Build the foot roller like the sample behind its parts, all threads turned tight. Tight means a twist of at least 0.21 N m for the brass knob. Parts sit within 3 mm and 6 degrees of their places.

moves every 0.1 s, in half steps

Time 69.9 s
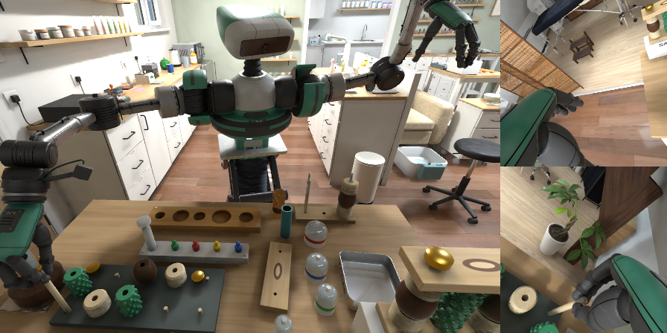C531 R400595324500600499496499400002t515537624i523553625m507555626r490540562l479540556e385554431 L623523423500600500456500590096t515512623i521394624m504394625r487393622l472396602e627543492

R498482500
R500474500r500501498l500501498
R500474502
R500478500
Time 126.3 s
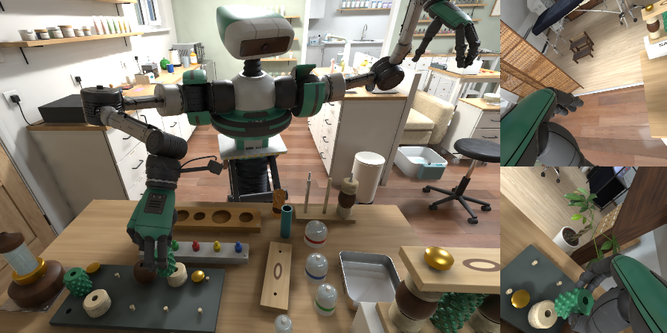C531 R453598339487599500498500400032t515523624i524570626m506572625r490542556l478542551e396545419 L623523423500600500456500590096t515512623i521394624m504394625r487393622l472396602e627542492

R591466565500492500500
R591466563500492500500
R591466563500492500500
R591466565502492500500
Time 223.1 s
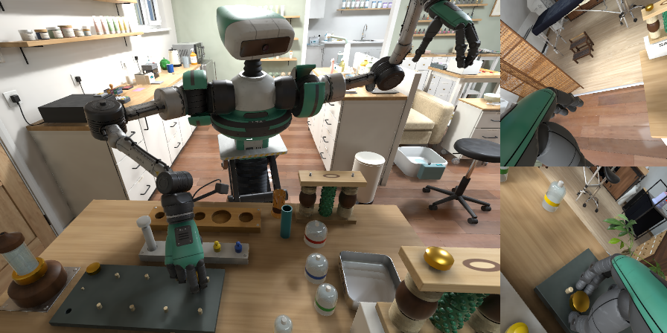C531 R465622340500600500528500404030t515524624i523570625m506569625r490540566l478539559e396555418 L623523423500600500456500590096t515512623i521394624m504394625r487393622l472396602e627543492

Ri500496500m500495500
Rt499504500i500496500m500495500
Rt499499500i500496500m500500499
Ri500496500m500500499
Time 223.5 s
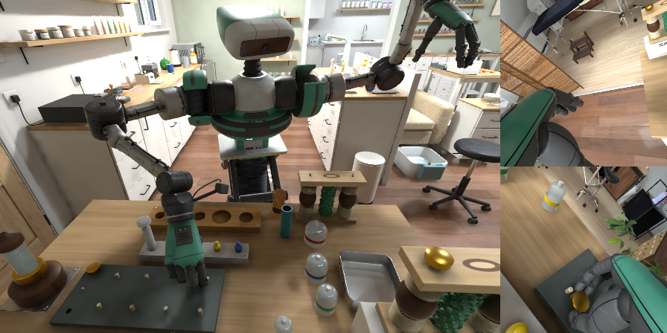C531 R465622340500600500528500404025t515526625i524566625m506565626r490540566l478539559e396555418 L623523423500600500456500590096t515512623i521394624m504394625r487393622l472396602e627543492

Rt501506499i500499500m500496499
Rt502516496i499496499m500492498r500500498l501500498
Rt502518495i499495498m499491497r500500497
R500496500i499494498l501501497
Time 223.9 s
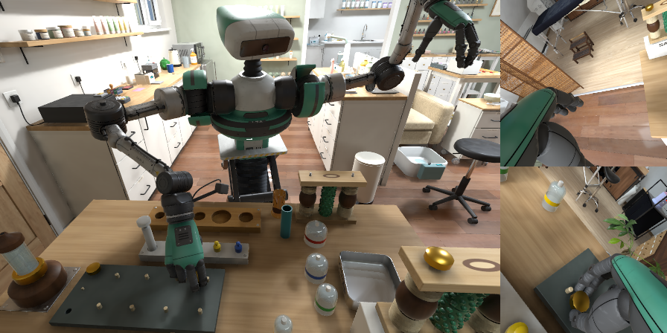C531 R465622340500600500528500404022t516528624i523565625m506565626r490540564l479539558e396555418 L623523423500600500456500590096t515512623i521394624m504394625r487393622l472396602e627543492

R500480500i499493498m499490497r500500497
R502458502t501515496r500500497l501500498
R509432505r500500497l500500498
R517416510t501516496m500490496r500500497l500500498
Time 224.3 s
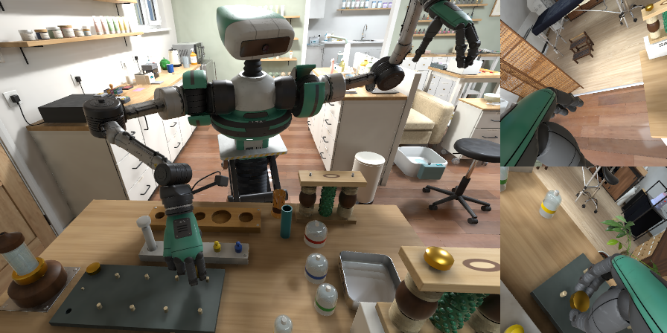C531 R466615341500600500528500404022t516528624i523565625m506564626r490540561l479540555e395553419 L623523423500600500456500590096t515512623i521394624m504394625r487393622l472396602e627543492

R537412517500496500500t501519495i499492498m500489496l500500498
R556422527500492500500t501521494i499491497m500488495r500501497l500501498e515468490
R573442535500480500500l500501498e524470483
R582460540500470500500t501521493
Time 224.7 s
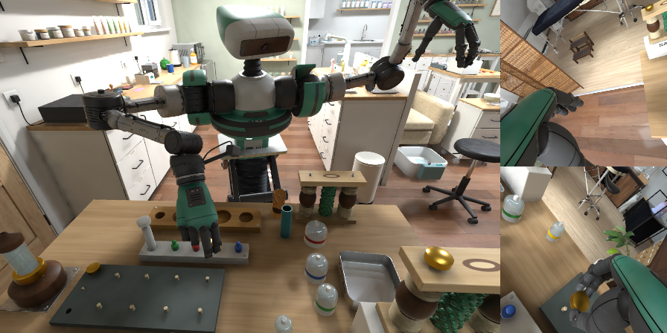C531 R476599346500600500534500406021t516528624i524564625m506564626r491541558l479541552e398547417 L623523423500600500456500590096t515512623i521394624m504394625r487393622l472396602e627542492

R593476546502468500500r499501499l500501499
R599478550500470500500
R603480551500472500500e547482470
R603478551500472500500r500501499
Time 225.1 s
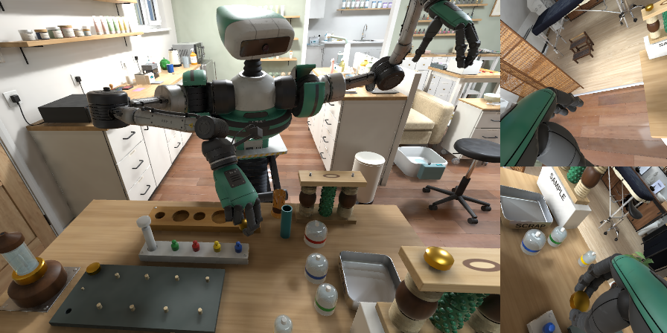C531 R495595355500600500554500416021t516528624i524564625m506564626r490542557l478542551e405545411 L623523423500600500456500590096t515512623i521394624m504394625r487393622l472396602e627542492

R603476551500472500500
R604478553500472498500
R601480551502474498500e565484473
R601478551500474498500
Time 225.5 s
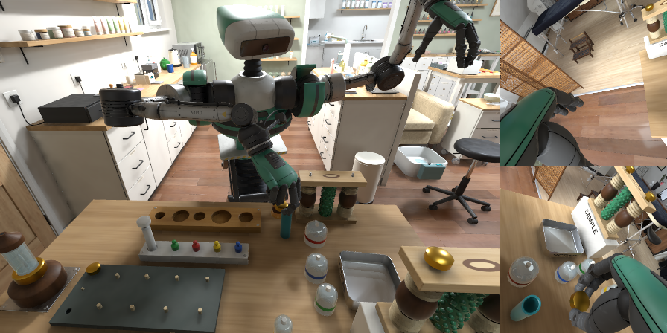C531 R516590365500600500569500428021t516528624i524564625m506564626r490542556l478542551e418542405 L623523423500600500456500590096t515512623i521394624m504394625r487393622l472396602e627542492

R603478551500472500500
R604480553500472500500
R601480551500472500500e579488486
R597480550500474498500
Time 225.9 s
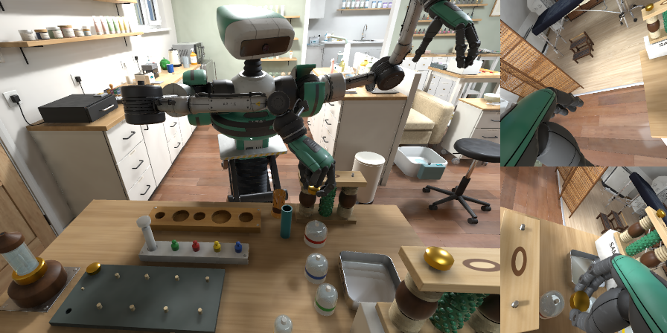C531 R535587374499600500580501440021t516528624i524564625m506564626r490542556l478542551e434540401 L623523423500600500456500590096t515512623i521394624m504394625r487393622l472396602e627542492

R589480547500476498500
R578482542500478498500
R565486534500482498500
R554488527502486500500m500487494r500501500
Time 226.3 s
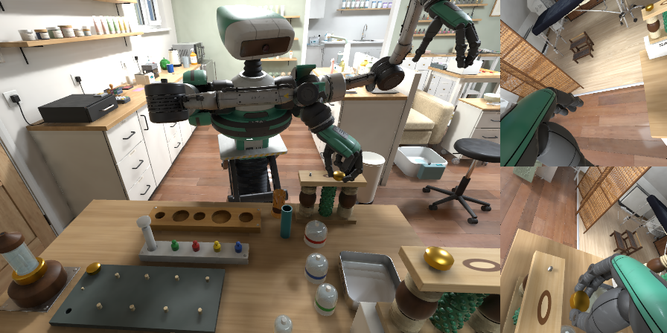C531 R554583384500600500590500456021t516528624i524564625m506564626r490542556l478542551e448539400 L623523423500600500456500590096t515512623i521394624m504394625r487393622l472396602e627542492

R541490521500490500500e539492505
R530492516500492498500
hold
R502500504
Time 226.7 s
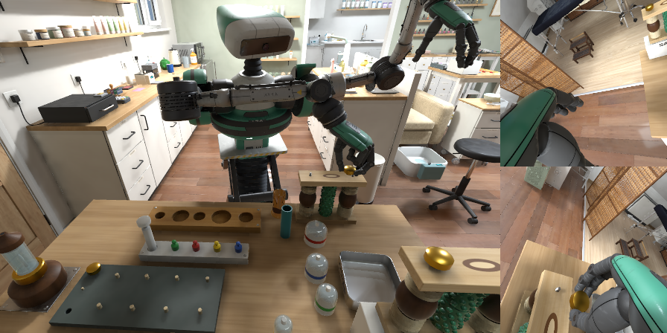C531 R561581387500600500592500461021t516528624i524564625m507564625r490543556l478542551e454538400 L623523424500600500456500590096t515512623i521394624m504394625r487393622l472396602e627542492

hold
hold
R512498515
R522498529
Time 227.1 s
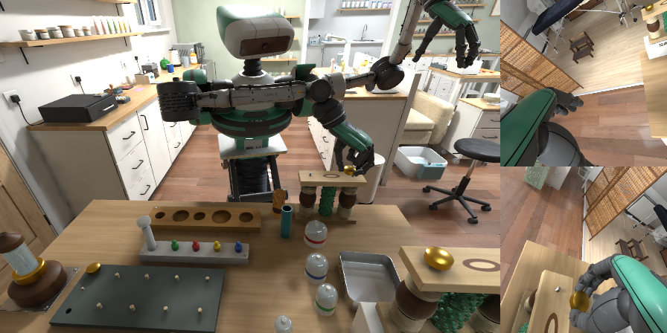C531 R561581388500600500592500461021t516528624i524564625m507564625r490543556l478542551e455538400 L623523423500600500456500590096t515512623i521394624m504394625r487393622l472396602e627542492

R527502535
R522506527
R514512514
R506514501
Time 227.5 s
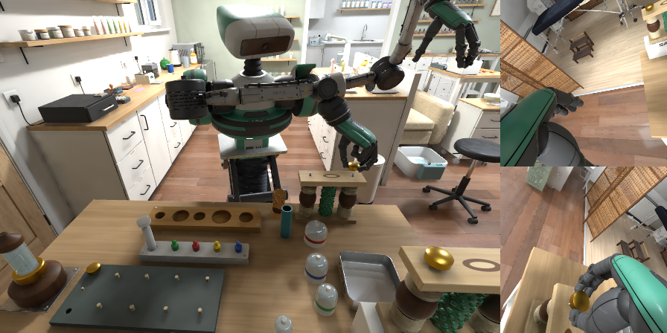C531 R566583393500600500592500461021t516528624i524564625m507564625r490543556l478542551e459538401 L623523424500600500456500590096t515512623i521394624m504394625r487393622l472396602e627542492

R502512498
R502508498
R502506498
R501508496
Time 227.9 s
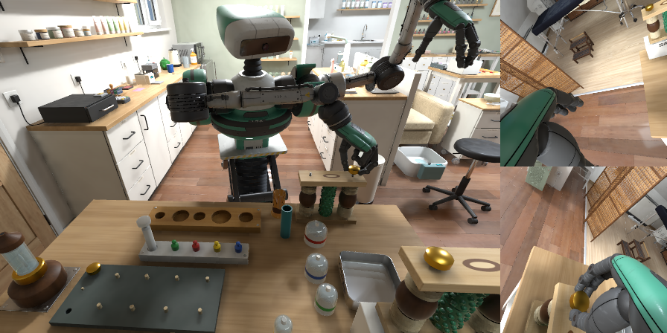C531 R567585392500600500592500461021t516528624i524564625m507564625r490543556l478542551e460539401 L623523423500600500456500590096t515512623i521394624m504394625r487393622l472396602e627542492

R500508498
R500508500
R500508500
hold
